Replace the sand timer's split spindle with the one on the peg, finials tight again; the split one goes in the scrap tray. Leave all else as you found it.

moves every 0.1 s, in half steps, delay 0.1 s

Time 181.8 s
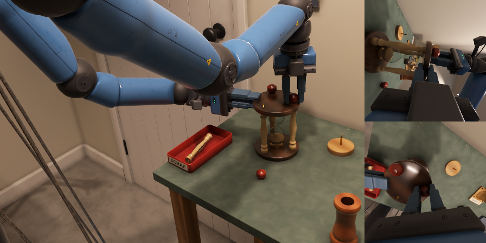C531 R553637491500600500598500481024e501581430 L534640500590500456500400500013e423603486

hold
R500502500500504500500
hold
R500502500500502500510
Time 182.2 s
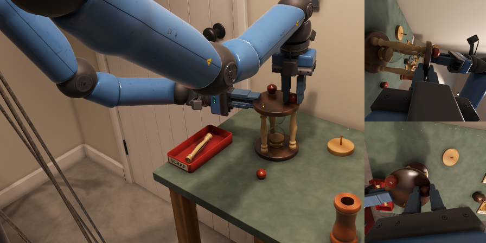C531 R553637491500600500589500455024e501581430 L534640500590500456500400500013e423603486

R500502500500500500507
R500502500500500500500
hold
hold
hold
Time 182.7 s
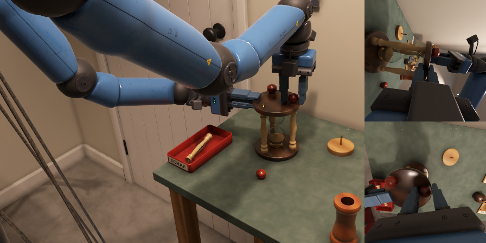C531 R553637491500600500589500454034e501581430 L534640500590500456500400500013e423603486

R500500500500492500500
R500498500500454500500
R500498500500414500500
R500498500500396500500
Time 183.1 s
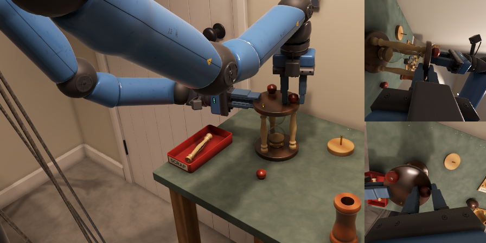C531 R553637491500600500598500478031e501581430 L534640500590500456500400500013e423603486

R499500498500392500500
R499500498500392500500
R500500500500392500500
R500498500500392500500
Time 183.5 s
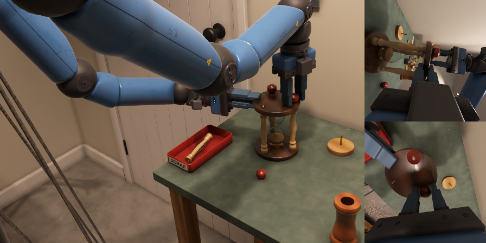C531 R553637491500600500582500557031e501581430 L534640500590500456500400500013e423603486

R500498500500392500500
R499500498500392500500
R499500498500392500500
R500500500500392500500
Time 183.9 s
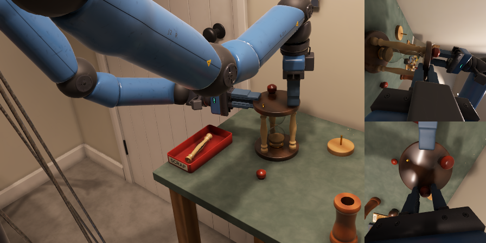C531 R553637491501600500513500599031e501581430 L534640500590500455500400500013e423603486

R500500500498392501500
R500498500498392501500
R500498500500392500500
R500498500502392499500
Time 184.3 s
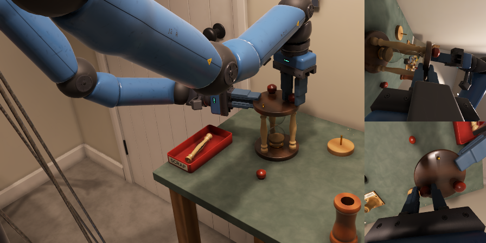C531 R553637491500600500436500577031e501581430 L534640500590500455500400500013e423603486

R499500498500392500500
R499500498500392500500
R498500501500392500500
R500500500500392500500
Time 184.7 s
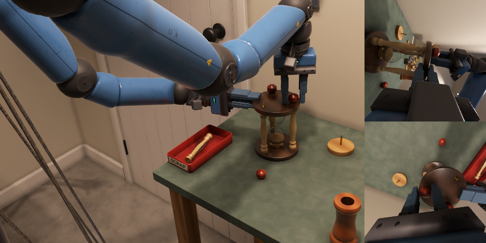C531 R553637491500600500400500504031e501581430 L534640500590500455500400500013e423603486

R500498500500392500500
R500498500500392500500
R500498500500392500500
R500500500502394499500
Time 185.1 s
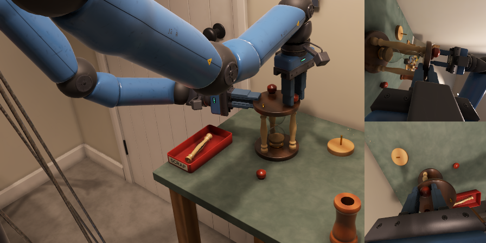C531 R553637491500600500430500428031e501581430 L534640500590500455500400500013e423603486

R500500500502392499500
R499498498499392498500
R499498498499392498500
R500500500500392500500
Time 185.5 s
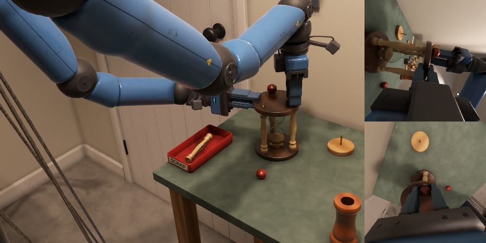C531 R553637491500600500506500400031e501581430 L534640500590500455500400500013e423603486

R500500500500400500500
R500500500500438500500
hold
hold
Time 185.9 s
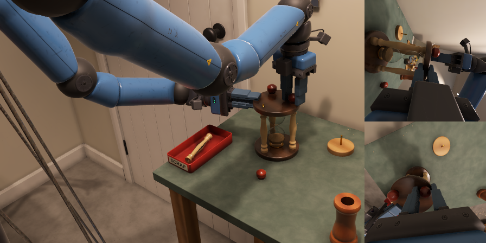C531 R553637491500600500560500420031e501581430 L534640500590500455500400500013e423603486

R500498500500500500469
hold
hold
hold
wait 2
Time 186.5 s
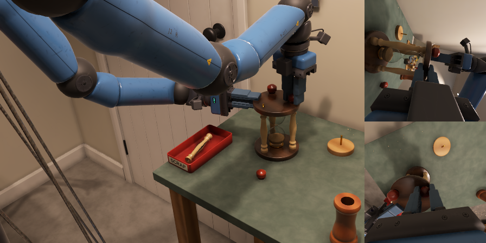C531 R553637491500600500560500420023e501581430 L534640500590500455500400500013e423603486

R499500498500508500500
R499500498500546500500
R499500498500588500500
R499500498500604500500
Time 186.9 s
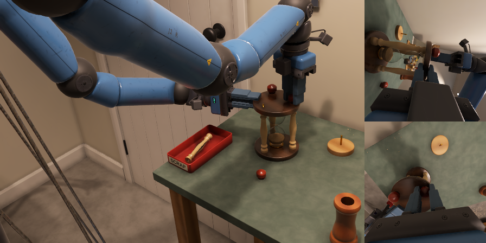C531 R553637491500600500547500412022e501581430 L534640500589500455500400500013e423603486

R500500500500608500500
R500500500500608500500
R498500501500608500500
R498500501500608500500
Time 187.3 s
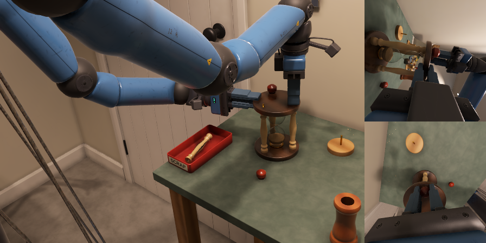C531 R553637491500600500468500405022e501581430 L534640500590500455500400500013e423603486

R498500501500608500500
R500500500500608500500
R500500500500608500500
R500500500500608500500
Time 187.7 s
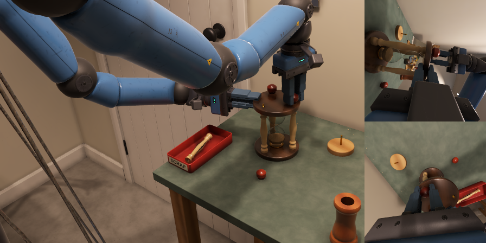C531 R553637491500600500408500460022e501581430 L534640500590500456500400500013e423603486

R500500500500608500500
R500500500500608500500
R500500500500610500500
R500500500500608500500
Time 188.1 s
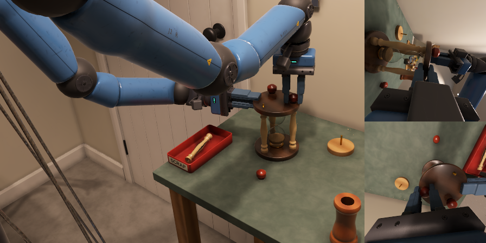C531 R553637491500600500409500541022e501581430 L534640500590500456500400500013e423603486

R500500500500608500500
R500500500500608500500
R500500500500608500500
R500500500500608500500
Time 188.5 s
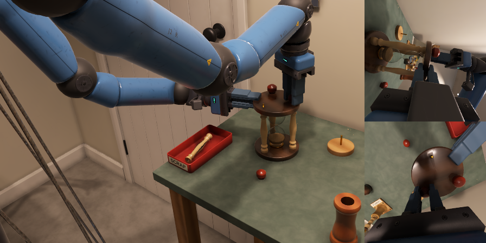C531 R553637491500600500469500595022e501581430 L534640500590500456500400500013e423603486

R500500500500608500500
R500500500500608500500
R500500500500608500500
R500500500500608500500
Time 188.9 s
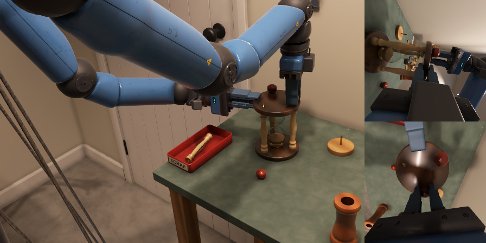C531 R553637491500600500549500587022e501581430 L534640500590500456500400500013e423603486

R500500500500608500500
R499500498500608500500
R499500498500608500500
R499500498500608500500
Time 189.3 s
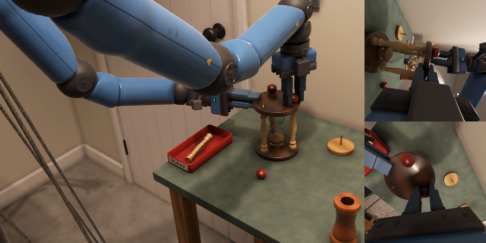C531 R553637491500600500598500522022e501581430 L534640500590500456500400500013e423603486

R500500500500602500500
R500500500500562500500
R499500498500520500500
R499500498500504500500
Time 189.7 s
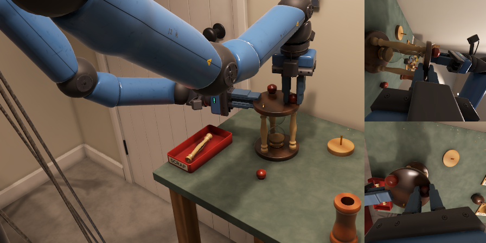C531 R553637491500600500590500456022e501581430 L534640500589500455500400500013e423603486

hold
R500500500500500500510
R500500500500500500508
hold
hold
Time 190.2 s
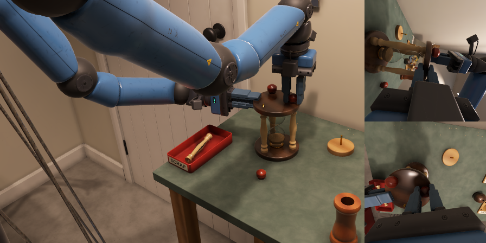C531 R553637491500600500589500454022e501581430 L534640500589500455500400500013e423603486

R500498500500492500500
R500498500500454500500
R500498500500412500500
R499498498500394500500
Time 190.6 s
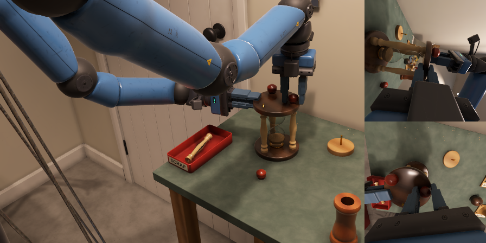C531 R553637491500600500595500468030e501581430 L534640500589500455500400500013e423603486

R499498498500394500500
R500500500500394500500
R498500501500392500500
R498500501500390500500
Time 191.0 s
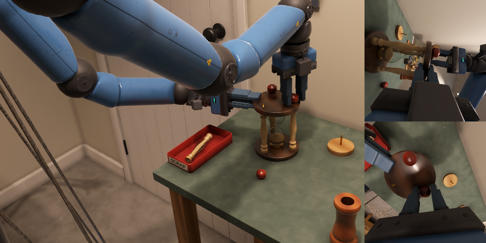C531 R553637491500600500588500547030e501581430 L534640500589500455500400500013e423603486

R500500500500392500500
R500498500500392500500
R500498500500392500500
R499500498500392500500
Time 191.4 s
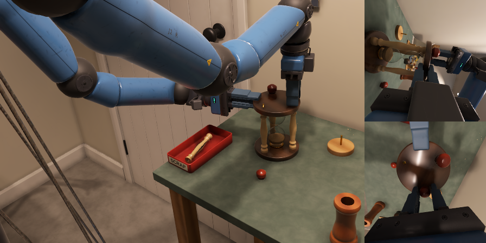C531 R553637491500600500523500597030e501581430 L534640500589500455500400500013e423603486

R499500498500392500500
R500500500500392500500
R500498500500392500500
R500498500500392500500
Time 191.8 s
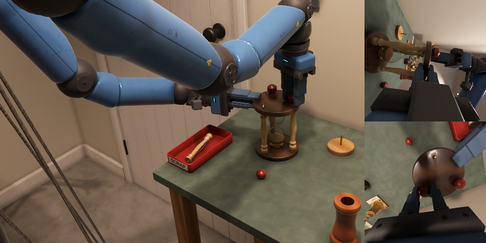C531 R553637491500600500444500583030e501581430 L534640500589500455500400500013e423603486

R500500500500392500500
R499500498499394498500
R499498498499392498500
R498500501500392500500
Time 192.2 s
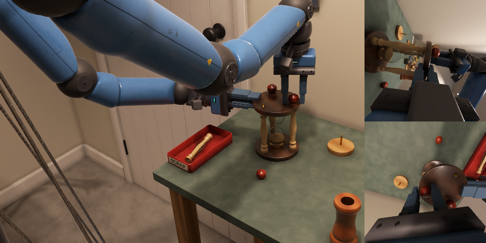C531 R553637491500600500401500515030e501581430 L534640500589500455500400500013e423603486

R500500500500392500500
R500498500500392500500
R500498500500392500500
R500500500500392500500
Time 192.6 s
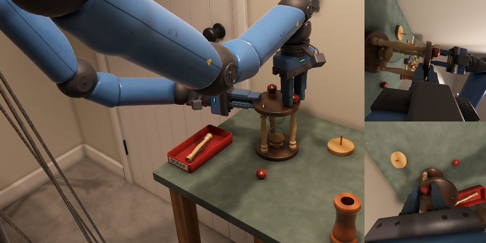C531 R553637491500600500423500436030e501581430 L534640500589500455500400500013e423603486

R500500500500392500500
R500498500500392500500
R499498498500392500500
R499500498500392500500
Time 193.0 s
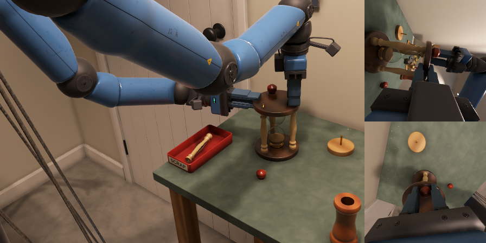C531 R553637491500600500495500400030e501581430 L534640500590500455500400500013e423603486

R500500500500400500500
R500500500500438500500
hold
hold
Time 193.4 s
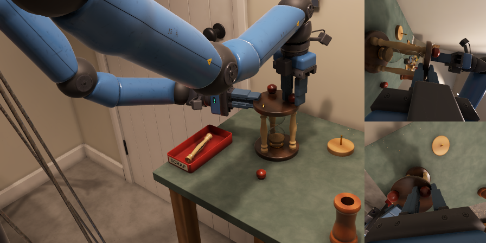C531 R553637491500600500559500419030e501581430 L534640500590500455500400500013e423603486

R498498501500500500469
hold
hold
hold
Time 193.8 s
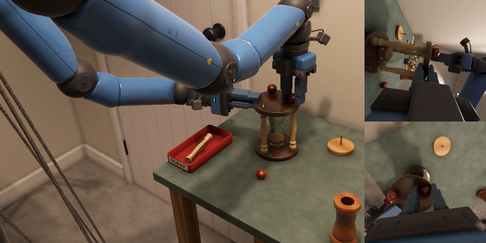C531 R553637491500600500560500420030e501581430 L534640500590500455500400500013e423603486

hold
hold
R500500500502508499500
R500500500502546499500
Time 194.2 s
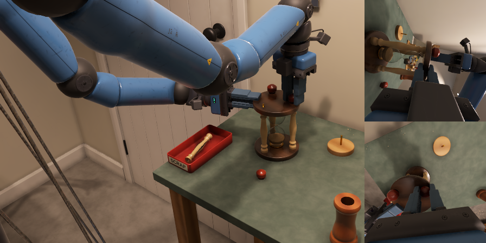C531 R553637491500600500560500420024e501581430 L534640500590500455500400500013e423603486

R500500500500588500500
R500500500500606500500
R500500500500608500500
R500500500500608500500
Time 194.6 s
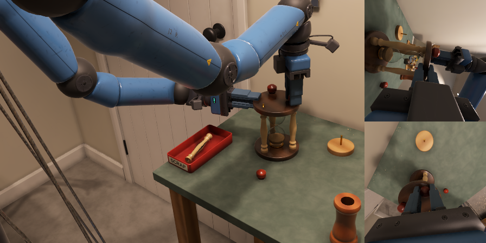C531 R553637491500600500498500400024e501581430 L534640500590500456500400500013e423603486

R500500500500608500500
R500500500500606500500
R500500500500608500500
R500500500500608500500
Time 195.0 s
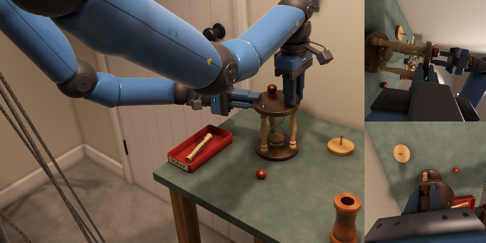C531 R553637491500600500425500434024e501581430 L534640500590500456500400500013e423603486

R500500500500608500500
R500500500502608499500
R500500500502608499500
R500500500500608500500
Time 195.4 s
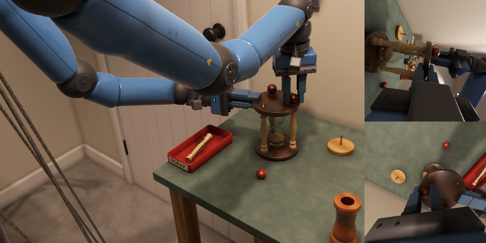C531 R553637491500600500401500511024e501581430 L534640500590500456500400500013e423603486

R500500500500608500500
R500500500500608500500
R500500500500608500500
R500500500500608500500
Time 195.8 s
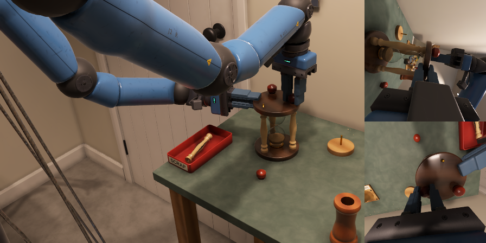C531 R553638491500600500441500581024e501581430 L534640500590500456500400500013e423603486

R500500500500608500500
R500500500500608500500
R500500500500608500500
R500500500500608500500
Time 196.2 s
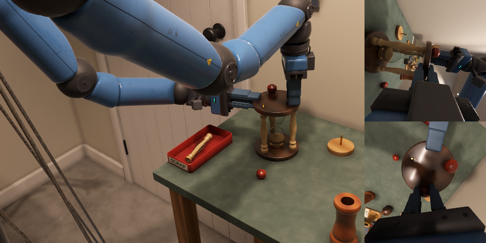C531 R553638491500600500520500598024e501581430 L534640500590500456500400500013e423603486

R500500500500608500500
R500500500500608500500
R500500500500608500500
R500500500500608500500
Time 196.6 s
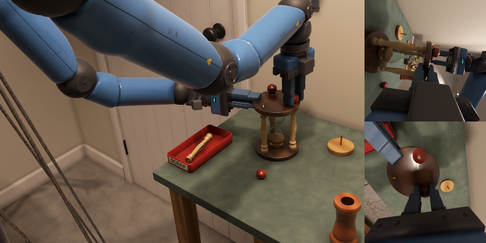C531 R553638491500600500586500551024e501581430 L534640500590500456500400500013e423603486

R500500500500608500500
R500500500500608500500
R500500500500600500500
R500500500500562500500
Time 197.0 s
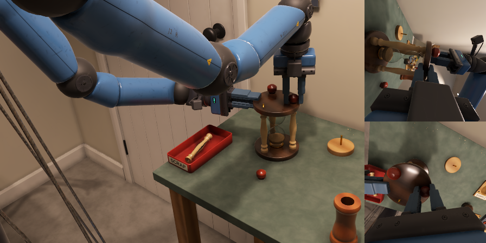C531 R553638491500600500596500471024e501581430 L534640500590500456500400500013e423603486

hold
hold
R500500500500500500500
R500500500500500500510
R500500500500500500507
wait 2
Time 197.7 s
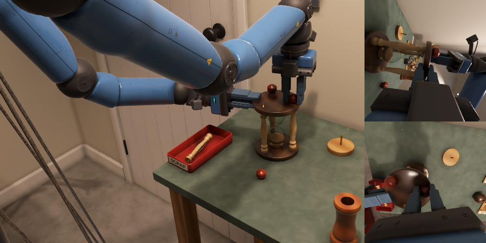C531 R553638491500600500589500455024e501581430 L534640500590500456500400500013e423603486

hold
hold
R499498498500492500500
R499498498500456500500
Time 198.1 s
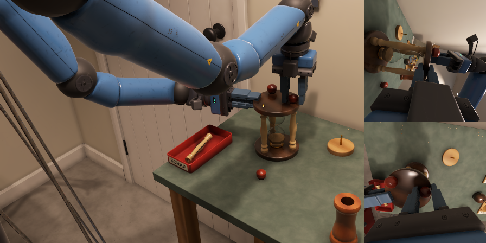C531 R553638491500600500589500455031e501581430 L534640500590500456500400500013e423603486

R500500500500418500500
R500500500500400500500
R500498500500398500500
R497498500500398500500
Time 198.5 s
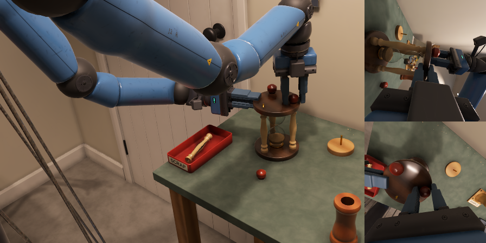C531 R553638491500600500600500506031e501581430 L534640500590500456500400500013e423603486

R498500501500396500500
R500500500500396500500
R500498500500398500500
R499500498500398500500
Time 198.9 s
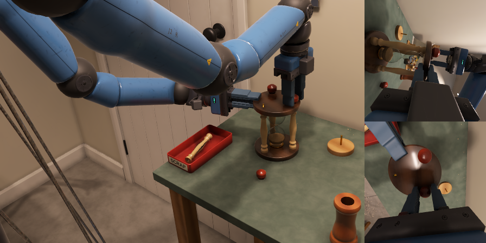C531 R553638491500600500566500575031e501581430 L534640500590500456500400500013e423603486

R499500498500396500500
R500500500500396500500
R500500500500398500500
R500498500500398500500
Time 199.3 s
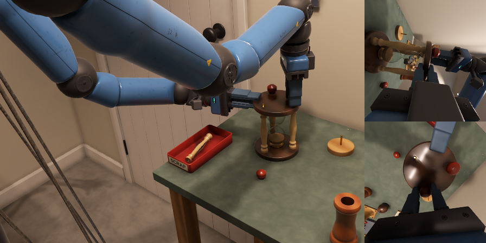C531 R553638491500600500492500600031e501581430 L534640500590500456500400500013e423603486

R500498500500398500500
R500500500500396500500
R499500498500396500500
R499498498500398500500
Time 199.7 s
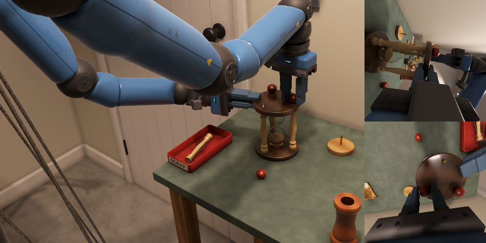C531 R553638491500600500423500564031e501581430 L534640500590500456500400500013e423603486

R500500500500398500500
R500500500500396500500
R500498500499396498500
R500498500499398498500
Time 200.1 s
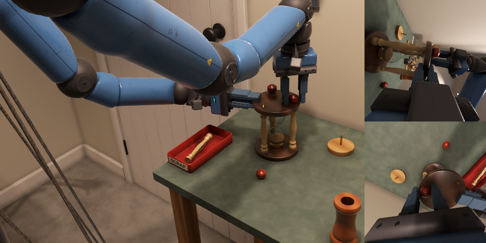C531 R553638491500600500400500490031e501581430 L534640500590500456500400500013e423603486

R498500501500398500500
R500500500500396500500
R499498498500396500500
R499498498500398500500
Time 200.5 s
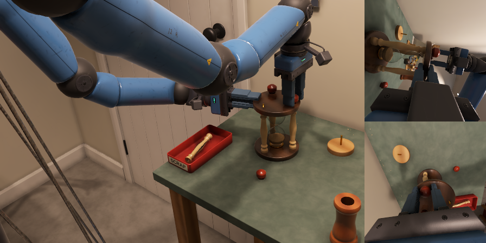C531 R553638491500600500437500422031e501581430 L534640500590500456500400500013e423603486

R500500500500404500500
R500500500500442500500
R500500500500480500500
hold
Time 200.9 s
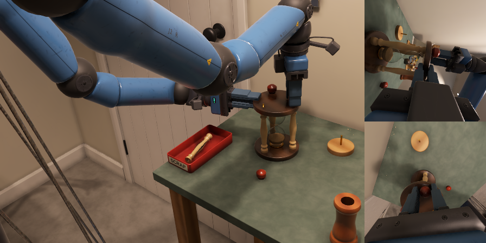C531 R553638491500600500497500400031e501581430 L534640500590500456500400500013e423603486

R500498500500500500469
hold
hold
hold
hold
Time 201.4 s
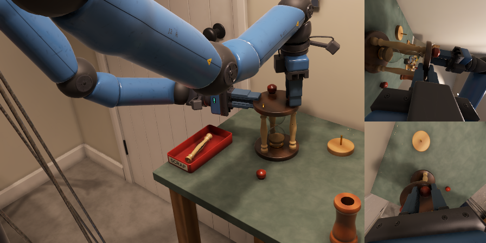C531 R553638491500600500499500400031e501581430 L534640500590500456500400500013e423603486

hold
R500500500500508500500
R500500500500546500500
R500500500500588500500
